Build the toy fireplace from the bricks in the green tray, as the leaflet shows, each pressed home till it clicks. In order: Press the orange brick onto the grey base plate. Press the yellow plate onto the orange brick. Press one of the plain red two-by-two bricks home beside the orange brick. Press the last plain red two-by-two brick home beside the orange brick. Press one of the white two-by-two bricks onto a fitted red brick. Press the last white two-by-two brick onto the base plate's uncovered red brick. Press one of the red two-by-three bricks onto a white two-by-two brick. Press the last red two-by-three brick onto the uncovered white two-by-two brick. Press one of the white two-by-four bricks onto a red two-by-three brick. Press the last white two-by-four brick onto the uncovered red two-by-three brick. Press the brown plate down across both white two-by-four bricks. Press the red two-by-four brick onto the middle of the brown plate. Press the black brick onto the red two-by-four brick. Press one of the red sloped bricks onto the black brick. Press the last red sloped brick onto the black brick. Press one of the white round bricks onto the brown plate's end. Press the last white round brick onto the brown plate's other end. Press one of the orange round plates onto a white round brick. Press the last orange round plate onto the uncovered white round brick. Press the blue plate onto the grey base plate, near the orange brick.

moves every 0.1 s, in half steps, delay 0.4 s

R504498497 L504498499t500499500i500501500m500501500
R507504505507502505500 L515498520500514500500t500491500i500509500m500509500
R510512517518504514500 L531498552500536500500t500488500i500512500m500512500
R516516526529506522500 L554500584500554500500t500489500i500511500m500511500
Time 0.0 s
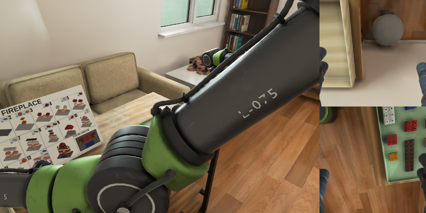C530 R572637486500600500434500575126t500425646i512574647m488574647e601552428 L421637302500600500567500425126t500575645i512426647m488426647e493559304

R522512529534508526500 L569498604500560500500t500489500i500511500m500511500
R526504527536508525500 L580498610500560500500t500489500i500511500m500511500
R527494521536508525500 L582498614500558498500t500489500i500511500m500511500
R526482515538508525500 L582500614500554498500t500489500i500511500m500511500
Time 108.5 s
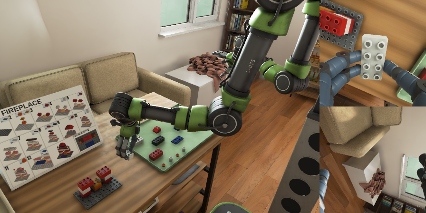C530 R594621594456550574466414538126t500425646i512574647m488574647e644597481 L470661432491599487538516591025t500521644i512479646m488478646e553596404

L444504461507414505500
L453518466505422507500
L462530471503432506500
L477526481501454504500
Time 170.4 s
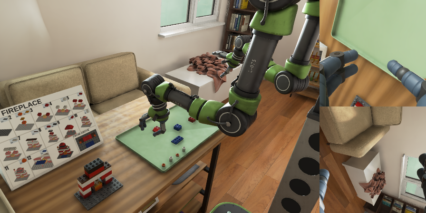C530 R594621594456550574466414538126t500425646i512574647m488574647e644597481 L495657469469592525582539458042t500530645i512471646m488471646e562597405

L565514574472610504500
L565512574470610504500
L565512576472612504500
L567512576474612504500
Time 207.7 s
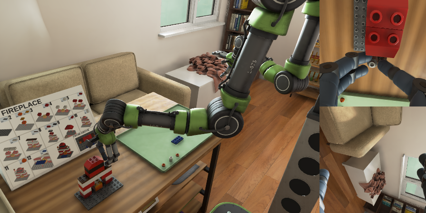C530 R594621594456550574466414538126t500425646i512574647m488574647e644597481 L456657419503600495428506569012t500516644i512489646m488486645e553596402

L608534552504572499500
L608534552506572499500
L610534550506572499500
L610534550506572499500
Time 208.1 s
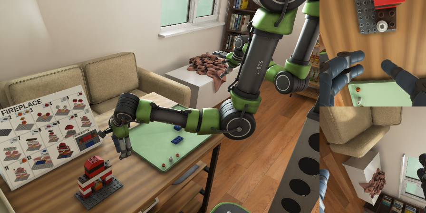C530 R594621594456550574466414538126t500425646i512574647m488574647e644597481 L470655426503600495447506584024t500521645i512480646m488479646e563597402

L610536552504572499500
L608536552504572499500
L608538550504570499500
L601540549506564499500
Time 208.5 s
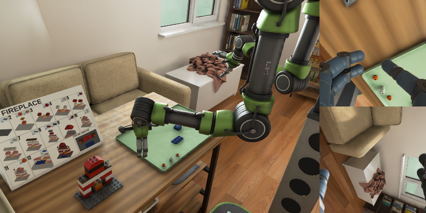C530 R594621594456550574466414538126t500425646i512574647m488574647e644597481 L488661436501600496487504599025t500522645i512480646m488479647e574597399

L584542537504544497500
L558540526504524497500
L532528512
hold
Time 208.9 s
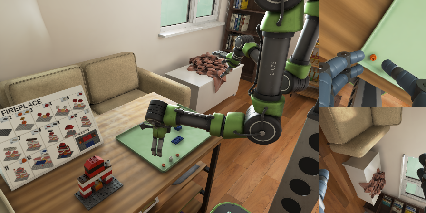C530 R594621594456550574467414538126t500425646i512574647m488574647e644597481 L506667445499600498529502596025t500522645i512480646m488479647e580596396

L504504499
hold
hold
hold
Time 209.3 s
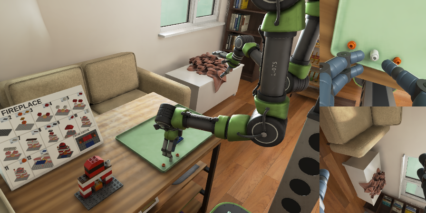C530 R594621594456550574466414538126t500425646i512574647m488574647e644597481 L518674450500600500548501588025t500522645i512480646m488479647e582596392

L502520500
L502540500t500497500i500503500m500504500
L502544500t500496500i500504500m500505500
L500532498m500505500
L500516498t500496501i500504501m500505500
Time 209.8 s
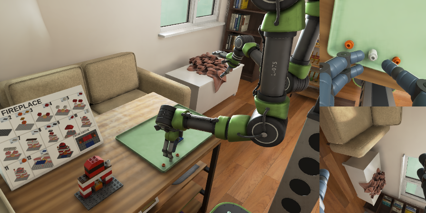C530 R594621594456550574466414538126t500425646i512574647m488574647e644597481 L518674450500600500548500588025t500522645i512480646m488479647e582596392

Lt500496501i500504501m500505500
Lt500495500i500505500m500505500
Lt500494500i500506500m500505500
Lt500494500i500506500m500505500
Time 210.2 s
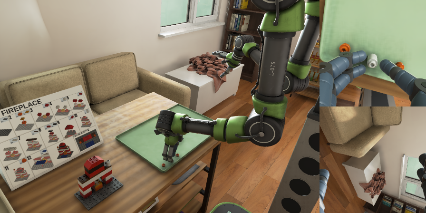C530 R594621594456550574466414538126t500425646i512574647m488574647e644597481 L519681451500600500548500588018t500518645i512483646m488483647e580596393

Lt500499500i500506500m500501500
Lt500496498i500503498m500503498
L502498500t500492496i500505497m500506497
L502490500t500488494i500507496m500509496
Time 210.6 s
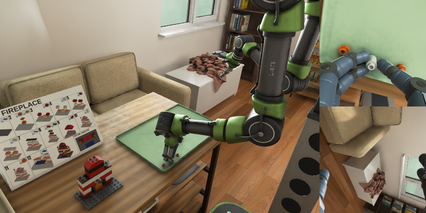C530 R594621594456550574467414538126t500425646i512574647m488574647e644597481 L518681450500600500548500588009t500514646i512488647m488488647e580596393

L502478498
L500462498i500508497
L500452498m500510496
L500460498
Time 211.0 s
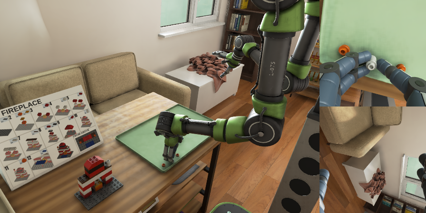C530 R594621594456550574466414538126t500425646i512574647m488574647e644597481 L519681451500600500548500588006t500512646i512489647m488489647e580596393

hold
hold
hold
hold
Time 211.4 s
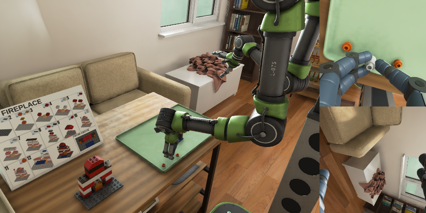C530 R594621594456550574467414538126t500425646i512574647m488574647e644597481 L518676451500600500548500588004t500511644i512491646m488489647e581596393

L476484483500496500500
L449470467500492500500
L421454450498480500500
L407448442498470498500
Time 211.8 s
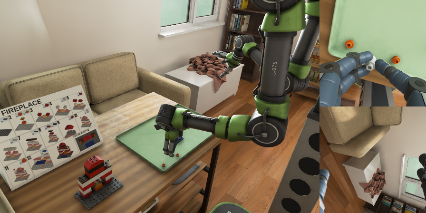C530 R594621594456550574466414538126t500425646i512574647m488574647e644597481 L518673450500600500548500588003t500511644i512491646m488489647e582596392

L401444439498460498500
L398442435498458498500
L398442435496456499500
L398440435496456499500
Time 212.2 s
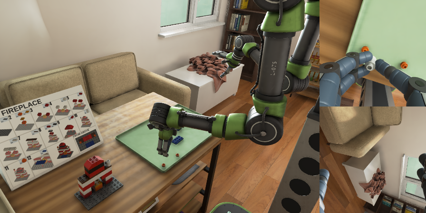C530 R594621594456550574467414538126t500425646i512574647m488574647e644597481 L509668445500600500541500591003t500511644i512491646m488489647e581596395

L398442435496456499500
L398442435496458501500
L398442435496458501500
L398442435496458501500
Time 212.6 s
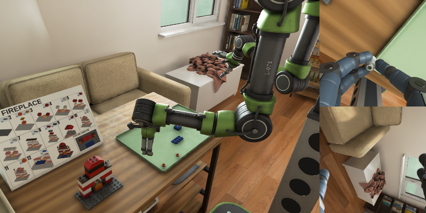C530 R594621594456550574466414538126t500425646i512574647m488574647e644597481 L492659434502600499517500598003t500511644i512491646m488489647e573597400

L398442435496456499500
L399442437496456499500
L399440437496458501500t500491497i500506497
L401442437496458501500
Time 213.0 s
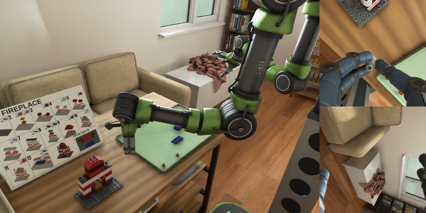C530 R594621594456550574466414538126t500425646i512574647m488574647e644597481 L474649423503600498492502600003t500511644i512491646m488489647e562597401

L398448435496458501500
L398464435496456501500
L409506442496456501500
L429554453496458501500
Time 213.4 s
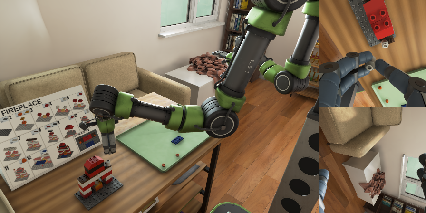C530 R594621594456550574466414538126t500425646i512574647m488574647e644597481 L456639412504600497467504594004t500511645i512491646m488490647e547595400

L458594471496458501500
L480614485494462501500
L497606496496472503500
L504586499
